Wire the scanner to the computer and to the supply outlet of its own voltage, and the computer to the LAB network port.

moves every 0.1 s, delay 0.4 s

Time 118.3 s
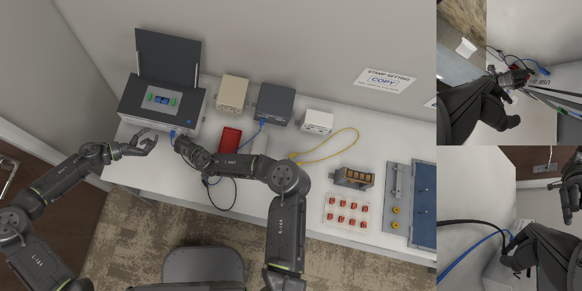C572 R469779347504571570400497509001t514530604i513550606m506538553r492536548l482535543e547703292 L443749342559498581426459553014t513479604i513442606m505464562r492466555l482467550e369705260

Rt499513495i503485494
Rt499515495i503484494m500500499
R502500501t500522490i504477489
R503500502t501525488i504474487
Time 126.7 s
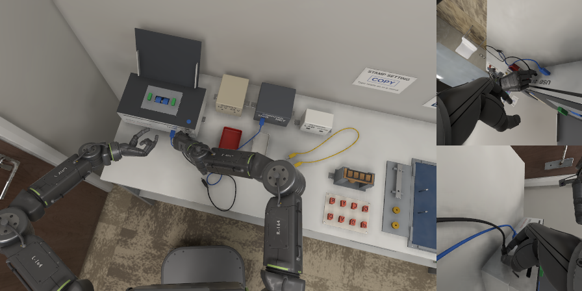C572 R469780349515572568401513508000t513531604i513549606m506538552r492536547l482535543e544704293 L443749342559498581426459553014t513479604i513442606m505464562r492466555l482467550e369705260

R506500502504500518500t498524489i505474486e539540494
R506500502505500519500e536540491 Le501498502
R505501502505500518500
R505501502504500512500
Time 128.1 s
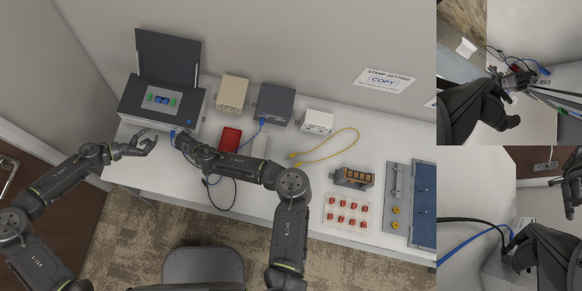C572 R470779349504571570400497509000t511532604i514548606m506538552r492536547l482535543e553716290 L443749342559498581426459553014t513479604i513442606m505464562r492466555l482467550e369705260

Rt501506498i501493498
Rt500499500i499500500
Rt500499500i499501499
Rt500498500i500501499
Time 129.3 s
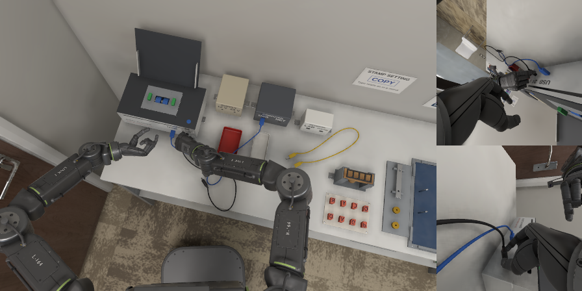C572 R470780349504571570400496509008t510525604i513555606m506537554r492535548l482534544e553717289 L443749342559498581426459553014t513479604i513442606m505464562r492466555l482467550e369704260

R500490491m500500502l500500501
R500487487r500500502l501500501
R500486486m500501501l501500503
R501488488m500501501l500500501
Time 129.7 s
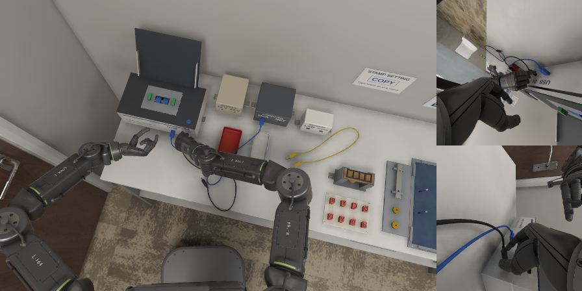C572 R470780349504571570400496509010t512523605i513556606m505536560r492534552l482533547e553716289 L443749342559498581426459553014t513479604i513442606m505464562r492466555l482467550e369704260

R501492492l500500501
Rl500500501
hold
hold
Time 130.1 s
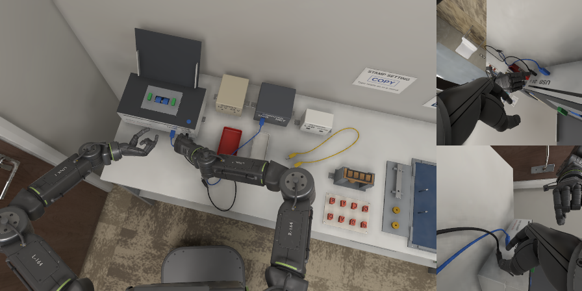C572 R470776345504571570400496509010t512523605i512556606m505536562r492534555l482533548e556714289 L443749342559498581426459553014t513479604i513442606m505464562r492466555l482467550e369704260

R503494490500496500500t500499500i500501500 L510498499500501502500
R507487479499490500500 L522496500500501503500
R513483467499484500500 L538495508500501505500
R519482461499479500500 L550494516499500505500
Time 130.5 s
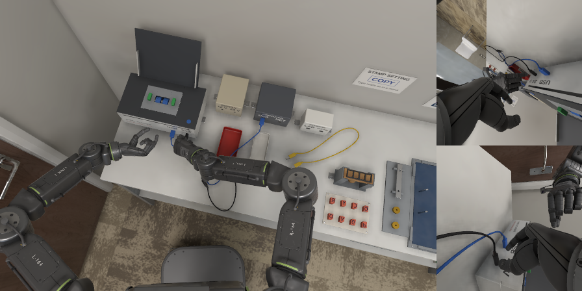C572 R470774343504571570400496509011t512523605i512556606m505537562r492534555l482533550e557713289 L443749342559498581426459553014t513479604i513442606m505464562r492466555l482467550e369704260

R523486457498477500500 L557494524499500506500
R526490457498475500500 L559495527500500506500
R526494457498475500500 L559495528500500506500
R527499457498475500500 L559494528500500505500
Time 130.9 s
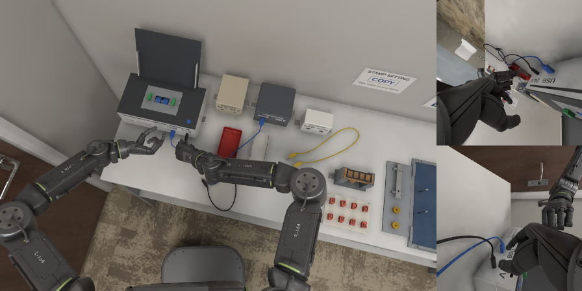C572 R473769334493571570400497493012t512522605i513557606m505537562r492534555l482533550e565707287 L454748345560501580429456554014t513479604i513442606m505464562r492466555l482467550e375703266

R527506457498475499500 L558494528500500505500
R526514459497477499500 L556495528500500505500
R520521468498483499500 L548496524e559495521
R513525479498490500500 L537496518e546497513
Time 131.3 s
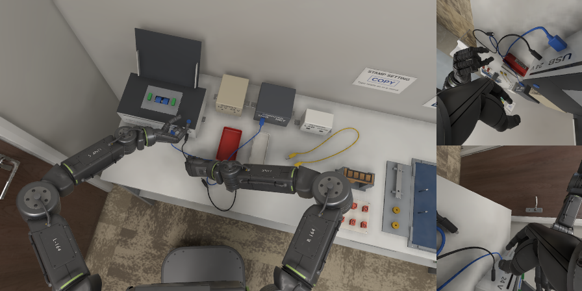C572 R480767321475572565406497467012t512522605i513557606m505537562r492534555l482533550e573699283 L472747354560505580432452555014t513479604i513442606m505464562r492466555l482467550e386701276

R506519489 L521497510e528500507
R502510495 L508498504e513503503
hold
L499499498500500500500
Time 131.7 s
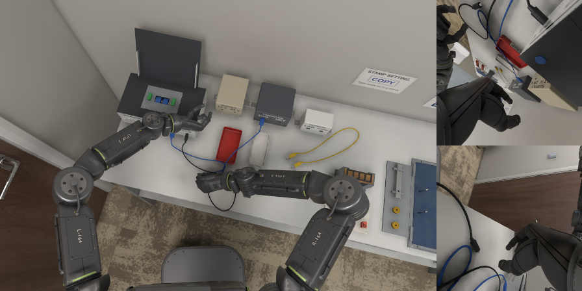C572 R488772308461574555416496446012t512522605i513557606m505537562r492534555l482533550e578693279 L491745363560509579435449556014t513479604i513442606m505464562r492466555l482467550e407699286

hold
hold
hold
L498500499
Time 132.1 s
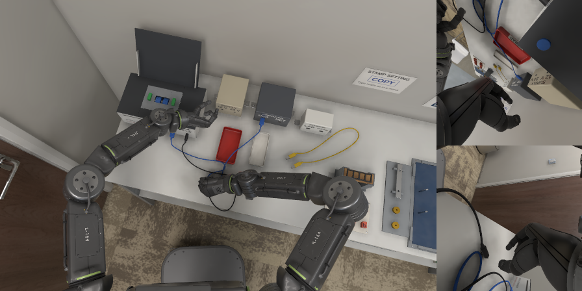C572 R489776307459574554418496444012t512522605i513557606m505537562r492534555l482533550e579696279 L495745365560509580434448555014t513479604i513442606m505464562r492466555l482467550e413699287

hold
hold
hold
hold
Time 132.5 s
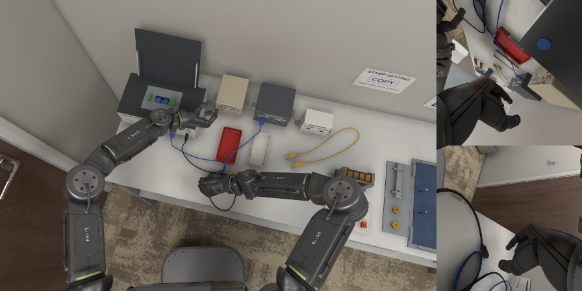C572 R489776307459574554418496444012t512522605i513557606m505537562r492534555l482533550e579696279 L495745365560509579435448555014t513479604i513442606m505464562r492466555l482467550e413699287

R499503500500499500500t500506500i500494500
R499507500500498500500
R499513501i501494500
R499516501500498499500t501505500i501493500
R499518500t501505500i501494500
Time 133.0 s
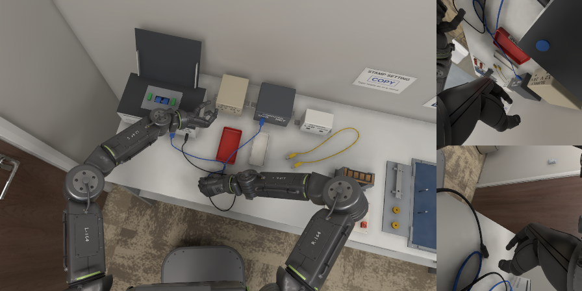C572 R489776307459574554418496444012t512522605i513557606m505537562r492534555l482533550e579696279 L494745365560509579435448555014t513479604i513442606m505464562r492466555l482467550e413699287

R499517500t500505500i501493500
R499514499t500505500i501495499
R499510499t499505500i500496499
R496505499t500503499i500496499
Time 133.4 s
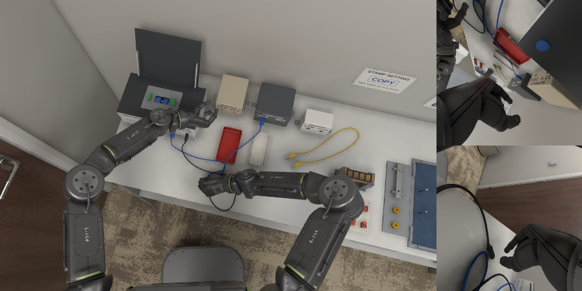C572 R489780307458574552419496442001t513529605i513548606m505537562r492534555l482533550e578698280 L494745365560509579435448555014t513479604i513442606m505464562r492466555l482467550e413699287

R493502500t501508497i501491497m500500498r500500499l500500499
R489500502m500500497r500500498l500500498
R486500503t501512496i502488495r500500497
R486500502i503487495m500500497l501500498
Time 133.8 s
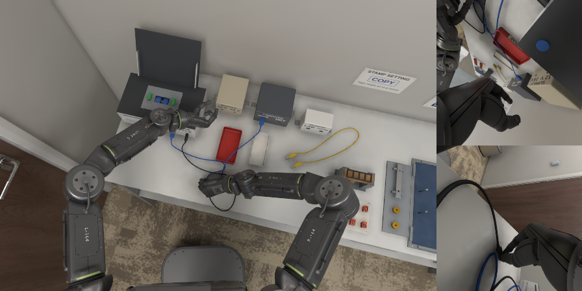C572 R488785308458574552419496441000t512534605i514544606m505537562r492534555l482533550e577703281 L494745365560509579435448555014t513479604i513442606m505464562r492466555l482467550e413699287

R488499501t501508497i501492497r500500498l501500498
R493494499m500500497r500500498
R497488498
R501485496t502505498i500498499m500500501r499500500
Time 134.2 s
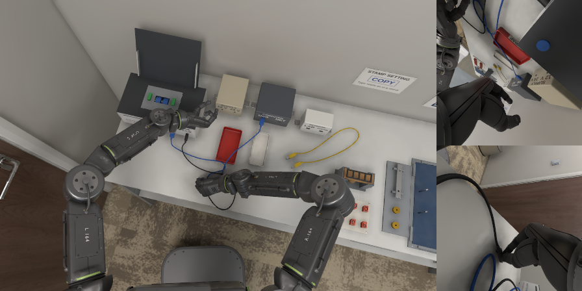C572 R484786308459574552419496441000t511534605i514542605m505537559r492534553l482533548e573704283 L494745365560509579435448555014t513479604i513442606m505464562r492466555l482467550e413699287

R503485495t501496500i499508501m500500504r500500502l500500501
R503490496t501490500i498517502m500500505
Rt501490500i498518502m500500504l500500501
Ri499512500r500500502l500500501
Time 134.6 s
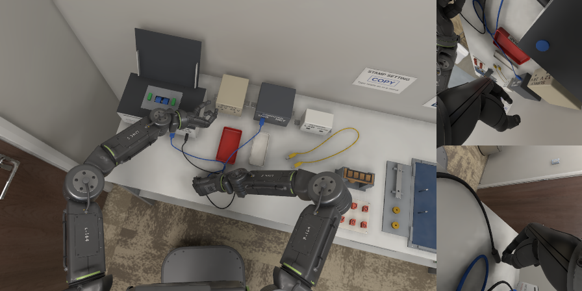C572 R482783308459574552419496441000t511533605i514541605m505537556r492534551l483533547e572703283 L494745366560509579435448555014t513479604i513442606m505464562r492466555l482467550e413699287

Rl500500501
Rt500499500i500502498l500500501
Rr500500502l500500502
hold
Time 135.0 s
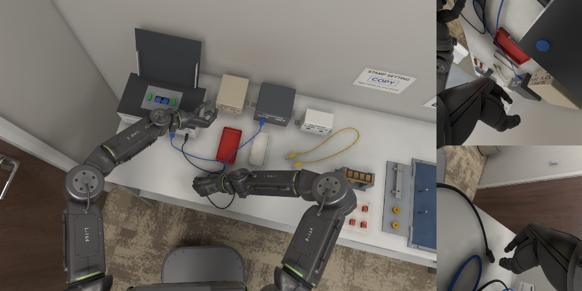C572 R483780307459574552419496441009t513524605i513553608m505537562r492534553l482533548e574700283 L494745365560509579435448555014t513479604i513442606m505464562r492466555l482467550e413699287

hold
R499499498
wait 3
R501501500500497500500
R503503501500495500500
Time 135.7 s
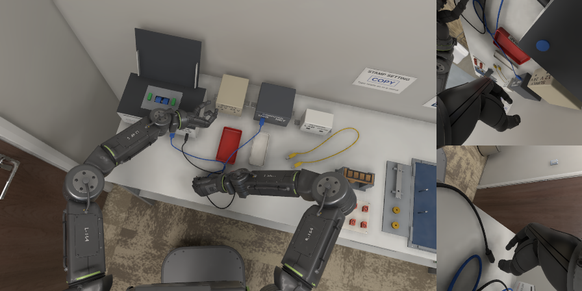C572 R483780307459574552419496441012t513522605i513557606m505537562r492534556l482533550e574700283 L494745365560509579435448555014t513479604i513442606m505464562r492466555l482467550e413699287

R504507502500493500500
R505512501500492500500
R503516500
R502517500
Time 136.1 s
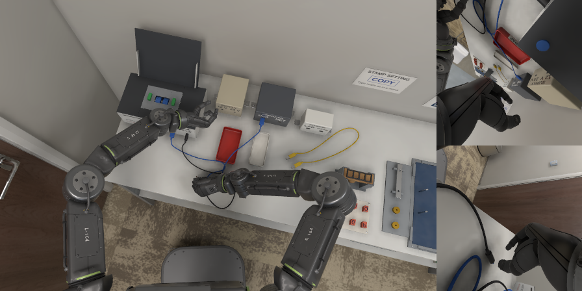C572 R483780307457574551421496439012t513522605i513557606m505537562r492534556l482533550e573699283 L494745365560509579435448555014t513479604i513442606m505464562r492466555l482467550e413699287

R501514500
R501510499
R500505498
hold
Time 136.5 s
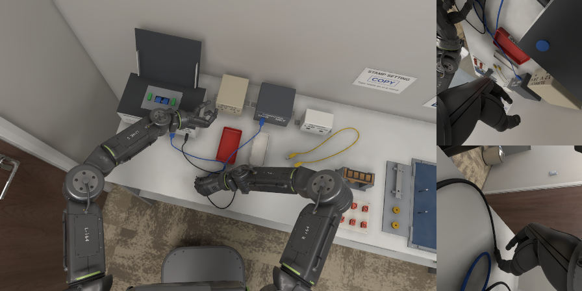C572 R485785308453574548425496434012t513522605i513557606m505537562r492534556l482533550e571701284 L494745365560509579435448555014t513479604i513442606m505464562r492466555l482467550e413699287

hold
Rt503500500
Rt502506500i500493500
hold
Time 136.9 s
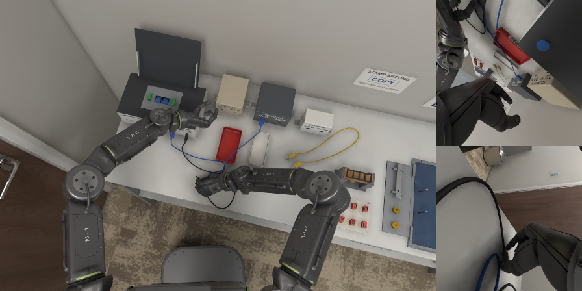C572 R485788308453574548425496434012t511522604i513557606m505537562r492534556l482533550e571703284 L494745365560509579435448555014t513479604i513442606m505464562r492466555l482467550e413699287

Ri501492499
Rt502505500i501491499
R500501500t501505500i501492499
Rt501505500i501493499
Rt502504499i501494498
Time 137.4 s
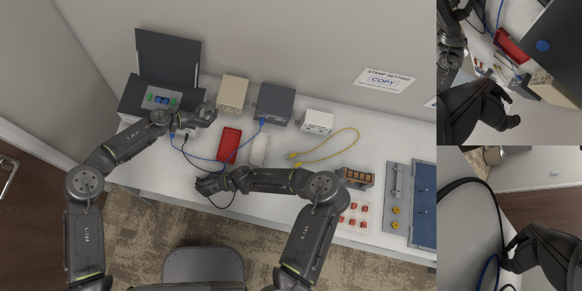C572 R485788308453574548425496434007t511526605i513553606m505537562r492534556l482533550e571703284 L494745365560509579435448555014t513479604i513442606m505464562r492466555l482467550e413699287

Rt502509497i502488496m500500498r500500498l500500499
Rt503514495i503483493m500500497l500500498
Rt502515495i503482493r500500497l501500498
Ri503481493m500500497l501500498
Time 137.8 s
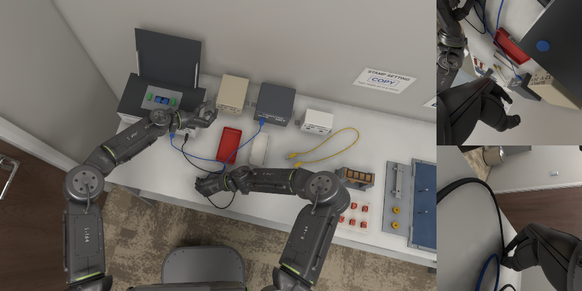C572 R485788308453574548425496434002t511528605i513550607m505537562r492534556l482533550e571703284 L494745365560509579435448555014t513479604i513442606m505464562r492466555l482467550e413699287

Rr500500498l501500498
Rm500500497r500500498l500500498
Rt504515495r500500498l500500498
hold
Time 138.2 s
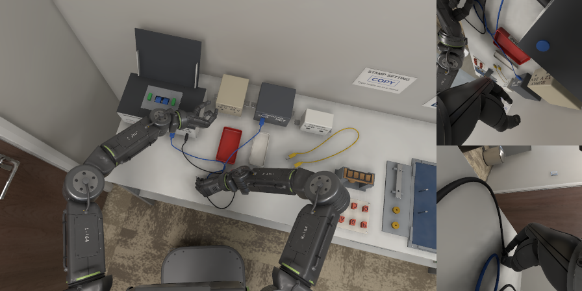C572 R485788308453574548425496434001t511529604i514548606m505537559r492534553l483533548e571703284 L494745365560509579435448555014t513479604i513442606m505464562r492466555l482467550e413699287

Ri495490495m500500498r500500498l500500498
hold
Rt510515496i498488495m500500498r499500498l500501498
hold
